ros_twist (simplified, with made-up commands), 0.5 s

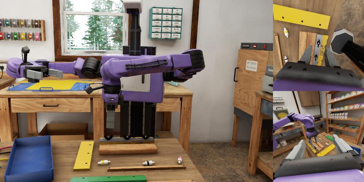R 482 -268 273, 32 95 -7, 95 -31 5, 94. L 498 -12 97, 1 -4 -100, -96 -27 1, 44. Camera 1383 243 413, -97 -17 -20, -17 98 2

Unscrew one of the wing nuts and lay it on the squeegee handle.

right_twist: {linear: {x: 0.000, y: 0.000, z: 0.000}, angular: {x: 0.00, y: 0.00, z: 0.00}}
right_gripper: {position: 0.094}
left_twist: {linear: {x: 0.001, y: -0.004, z: -0.010}, angular: {x: 0.01, y: 0.00, z: 0.01}}
left_gripper: {position: 0.044}
